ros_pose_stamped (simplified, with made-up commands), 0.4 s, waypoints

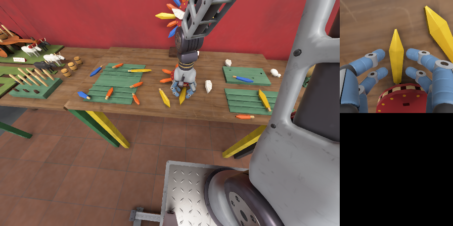R 727 171 876, 0 -2 -100, 16 99 -2, 35, tips 19 -26 146, 18 24 145, -18 24 145, -18 -24 146. Base. Camera 306 197 1299, 56 6 -83, 10 -100 0
pose: {position: {x: 0.7275, y: 0.1707, z: 0.8761}, orientation: {x: 0.080, y: 0.997, z: -0.010, w: 0.002}}
gripper: {position: 0.0346}
thumb: {thumb_x: 0.0185, thumb_y: -0.0261, thumb_z: 0.1459}
index: {index_x: 0.0184, index_y: 0.0245, index_z: 0.1453}
middle: {middle_x: -0.0184, middle_y: 0.0245, middle_z: 0.1453}
ring: {ring_x: -0.0184, ring_y: -0.0242, ring_z: 0.1455}
base: {forward: 0.0000, left: 0.0000, turn_left: 0.000}

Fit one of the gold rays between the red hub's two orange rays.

pose: {position: {x: 0.7286, y: 0.1705, z: 0.8561}, orientation: {x: 0.081, y: 0.997, z: -0.009, w: 0.003}}
gripper: {position: 0.0416}
thumb: {thumb_x: 0.0185, thumb_y: -0.0284, thumb_z: 0.1463}
index: {index_x: 0.0184, index_y: 0.0287, index_z: 0.1464}
middle: {middle_x: -0.0184, middle_y: 0.0286, middle_z: 0.1463}
ring: {ring_x: -0.0184, ring_y: -0.0293, ring_z: 0.1469}
base: {forward: 0.0000, left: -0.0001, turn_left: -0.001}
